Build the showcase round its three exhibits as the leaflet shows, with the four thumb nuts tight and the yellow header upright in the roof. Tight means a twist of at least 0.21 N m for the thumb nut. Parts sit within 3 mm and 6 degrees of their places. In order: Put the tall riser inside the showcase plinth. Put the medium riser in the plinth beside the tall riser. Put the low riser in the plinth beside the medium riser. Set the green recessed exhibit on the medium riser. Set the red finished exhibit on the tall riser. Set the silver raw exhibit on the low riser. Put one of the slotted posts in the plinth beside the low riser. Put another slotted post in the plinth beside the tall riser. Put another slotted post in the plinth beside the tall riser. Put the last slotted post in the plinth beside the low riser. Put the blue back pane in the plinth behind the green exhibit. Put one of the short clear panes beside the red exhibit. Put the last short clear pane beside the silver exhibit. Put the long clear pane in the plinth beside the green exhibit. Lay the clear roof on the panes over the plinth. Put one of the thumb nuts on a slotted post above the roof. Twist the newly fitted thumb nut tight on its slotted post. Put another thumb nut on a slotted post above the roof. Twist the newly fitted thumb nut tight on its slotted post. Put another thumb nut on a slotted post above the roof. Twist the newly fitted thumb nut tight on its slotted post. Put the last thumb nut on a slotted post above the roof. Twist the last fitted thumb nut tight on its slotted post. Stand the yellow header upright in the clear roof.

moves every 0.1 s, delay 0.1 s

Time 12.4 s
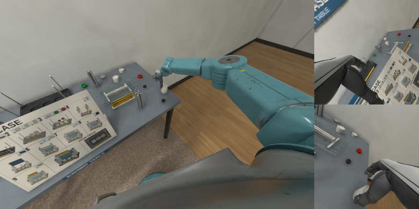C552 R507625397500600500469500595068t515505624i524589626m506588625e561552324 L382543283500600500534500406096t515512623i521394624m504394625e371544210 E480552

R508500504
hold
R500500500
hold
hold
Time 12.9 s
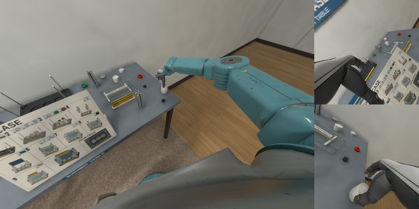C552 R510625399500600500469500595068t515505624i524589626m506588625e563553324 L382543283500600500535500406096t515512623i521394624m504394625e371544210 E480552

hold
R504500502500503500500
R508500504500506500500
R511501505500509499500
R512501505500510500500
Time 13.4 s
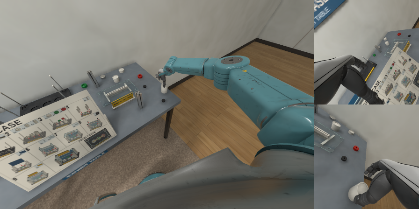C552 R512625400500600500474500597068t515505624i524589626m506588625e563553324 L382543283500600500535500406096t515512623i521394624m504394625e371544210 E480552

R510501505500508500500
R509501504500507500500
R504500502
hold
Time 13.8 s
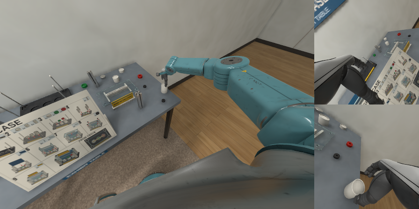C552 R515626401500600500485500599068t515505624i524589626m506588625e563553324 L382543283500600500535500406096t515512623i521394624m504394625e371544210 E480552

hold
hold
hold
R501508500
R501516501
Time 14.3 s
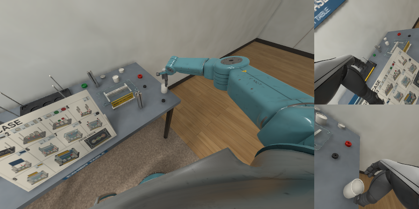C552 R516627402500600500486500599068t515505624i524589626m506588625e562554324 L382543283500600500535500406096t515512623i521394624m504394625e371544210 E480552

R501521501
R500520500
R500517500
R500513500
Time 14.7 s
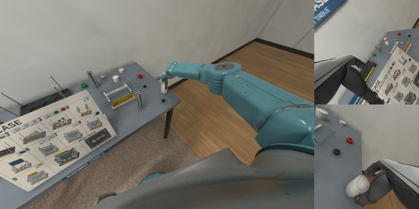C552 R516634402500600500486500599068t515505624i524589626m506588625e560558323 L382543283500600500535500406096t515512623i521394624m504394625e371544210 E480552

R500508500
hold
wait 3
Rt500505500i500496500m500495500
hold
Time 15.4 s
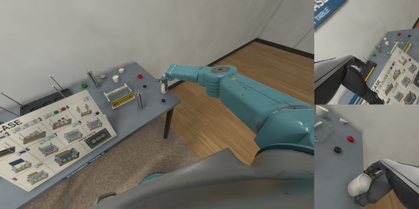C552 R516637402500600500486500599068t515505624i524589626m506588625e557560322 L382543283500600500534500406096t515512623i521394624m504394625e371544210 E480552

Rt500505500i500496500m500495500
Rt500504500i500496500m500495500
Rt500504500i500496500m500495500
Rt500504500i500496500m500495500
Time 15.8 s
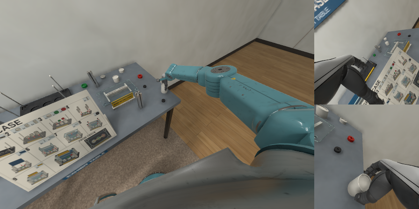C552 R516637402500600500486500599058t515510624i524584626m506583625e557560322 L382543283500600500535500406096t515512623i521394624m504394625e371544210 E480552

Rt500504500i500495500m500495500
Rt500504500i500495500m500495500
Rt500504500i500495500m500495500
Rt500499500i500495500m501500500
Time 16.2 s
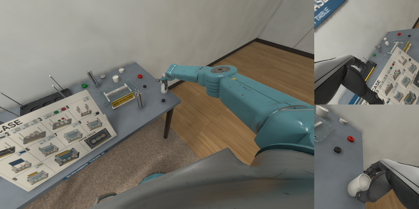C552 R516637402500600500486500599048t515514625i524578626m506576625e557560322 L382543283500600500535500406096t515512623i521394624m504394625e371544210 E480552

Rt500504500i500498500m500498500
Rt500515498i500494499m500494498
Rt501525495i499490498m499489497
Rt502527494i499488497m499488496
Rt502527493i498486497m500486496
Ri498485497
